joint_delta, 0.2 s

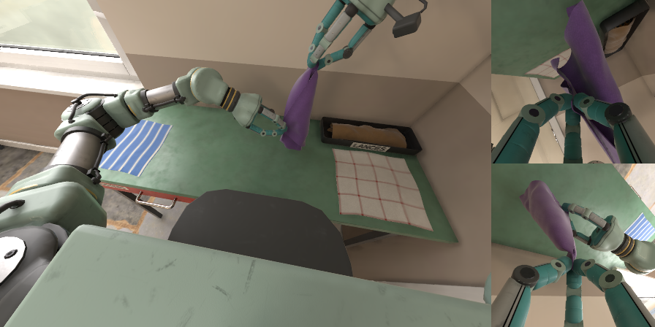R joints 123 31 -98 85 -78 97 114, 497 -72 1075, 0 42 -91, -3 91 42, 0, tips 0 -10 148, 4 4 149, -6 5 148. L joints 74 39 -74 110 -85 50 45, 466 -27 898, 0 -88 -47, 100 0 0, 1, tips 0 9 149, 6 -4 149, -7 -5 149. Torso joints 220. Base. Head 10 56. Camera 96 12 1243, 55 10 -83, 17 -99 0

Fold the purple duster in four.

R500500500500500500500549t500534476i463476459m536478462 L500500500500500500500551t500465474i461523460m541524459 B500500500
